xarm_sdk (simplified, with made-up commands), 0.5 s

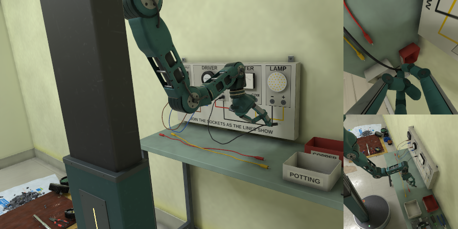R 516 -187 988, 36 -61 -71, 49 -52 70, 17, tips 0 29 105, 9 5 154, -9 5 154. Base. Camera -543 -621 1357, 73 63 -26, 63 -77 -9
arm.set_servo_cartesian([516.4, -187.1, 988.3, 135.3, 6.1, 36.8])
arm.set_gripper_position(97)
arm.move_thumb(0.0, 28.8, 105.2)
arm.move_index(9.4, 5.5, 154.4)
arm.move_middle(-9.0, 5.2, 154.2)
base.move(0.0, 0.0, 0.0)

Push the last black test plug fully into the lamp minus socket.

arm.set_servo_cartesian([553.7, -166.5, 1010.4, 135.6, 9.8, 58.1])
arm.set_gripper_position(105)
arm.move_thumb(0.0, 28.9, 105.1)
arm.move_index(-10.6, -5.5, 141.4)
arm.move_middle(9.9, -5.7, 141.3)
base.move(-0.1, 0.0, 0.0)
